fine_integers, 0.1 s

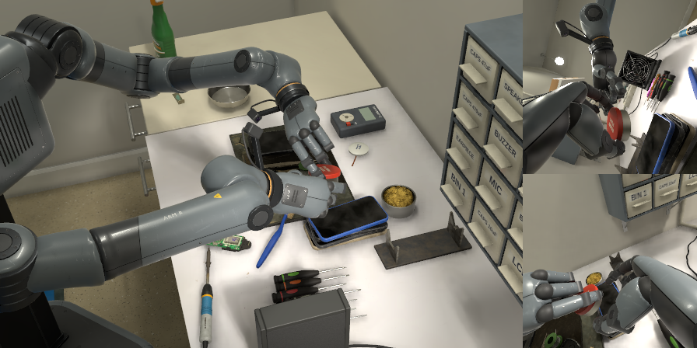R 593 294 138, -20 74 -64, 98 17 -11, 40, tips 17 7 124, 27 83 125, 6 44 74, -13 40 66. L 581 346 137, 71 -14 -70, -33 81 -49, 34, tips 16 -12 124, 26 -79 125, 6 -45 64, -14 -43 57. Camera 997 -496 947, -41 63 -66, 86 50 -6
59326,29367,13759,-15515,-17535,-6048,3996,1698,732,12373,2688,8343,12505,560,4414,7404,-1313,4030,6573,58143,34585,13705,-6637,22939,-4593,3401,1605,-1156,12352,2644,-7886,12512,560,-4529,6372,-1352,-4254,5695

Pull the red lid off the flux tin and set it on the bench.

58803,31468,12770,-15543,-17535,-6073,3487,1700,965,12373,2667,8201,12501,560,4412,7382,-1305,3982,6632,58119,34640,13701,-6641,22937,-4599,1884,1958,-3348,12046,2448,-5723,12106,560,-4530,6363,-1341,-4258,5687
